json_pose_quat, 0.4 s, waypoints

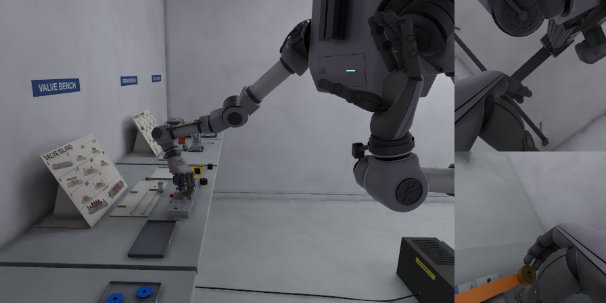R 396 -499 84, 2 0 -100, -43 90 -1, 34, tips 15 22 124, 23 72 125, 5 72 125, -11 40 66, -27 37 59. L 244 277 573, 76 -17 62, 61 -13 -78, 96, tips 15 12 123, 26 -105 124, 5 -106 125, -16 -106 122, -40 -102 103. Base. Camera 559 715 545, -26 -94 -24, -96 27 1
{"right": {"position": [0.396, -0.499, 0.084], "rotation": [0.010, -0.219, 0.976, -0.001], "gripper": 0.034, "thumb": [0.015, 0.022, 0.124], "index": [0.023, 0.072, 0.125], "middle": [0.005, 0.072, 0.125], "ring": [-0.011, 0.040, 0.066], "little": [-0.027, 0.037, 0.059]}, "left": {"position": [0.244, 0.277, 0.573], "rotation": [0.564, -0.271, 0.340, -0.703], "gripper": 0.096, "thumb": [0.015, 0.012, 0.123], "index": [0.026, -0.105, 0.124], "middle": [0.005, -0.106, 0.125], "ring": [-0.016, -0.106, 0.122], "little": [-0.040, -0.102, 0.103]}, "base": [0.000, 0.000, 0.000]}

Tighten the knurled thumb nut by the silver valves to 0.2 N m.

{"right": {"position": [0.396, -0.497, 0.086], "rotation": [-0.001, -0.451, 0.893, 0.002], "thumb": [0.016, 0.022, 0.124], "ring": [-0.011, 0.040, 0.065], "little": [-0.027, 0.038, 0.060]}, "left": {"rotation": [0.563, -0.270, 0.340, -0.703]}}
